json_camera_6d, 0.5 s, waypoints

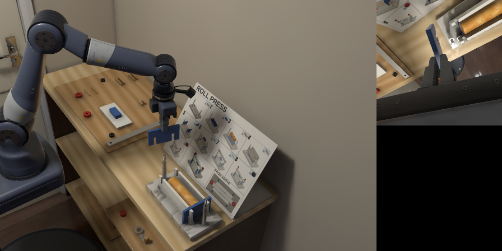R -80 3 1375, -5 77 64, 36 61 -71, 7. Base. Camera 1122, 4 -77 -63
{"arm": {"position": [-0.080, 0.003, 1.375], "rotation": [0.931, -0.198, 0.305, 0.361, 0.608, -0.707], "gripper": 0.007}, "base": [0.000, 0.000, 0.000]}

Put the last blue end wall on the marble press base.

{"arm": {"position": [-0.056, 0.086, 1.356], "rotation": [0.824, -0.333, 0.458, 0.565, 0.543, -0.621], "gripper": 0.000}, "base": [0.000, 0.000, 0.000]}
